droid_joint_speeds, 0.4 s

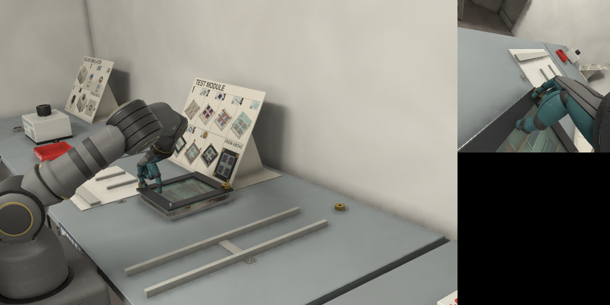R joints 21 60 68 88 -23 52 -66, 442 283 52, 0 0 -100, -25 97 0, 35, tips 13 5 104, 13 69 105, 6 36 62. Torso joints 526. Base. Camera -78 -994 565, 50 81 -30, 84 -54 -8

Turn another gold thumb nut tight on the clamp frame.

[-0.19, 0.03, -0.05, -0.13, -0.01, -0.02, 0.07, 0.54, 0.000, 0.000, 0.000, -0.001, 0.012, 0.000, 0.000, 0.000, 0.000, 0.000, 0.000, 0.000, 0.000]
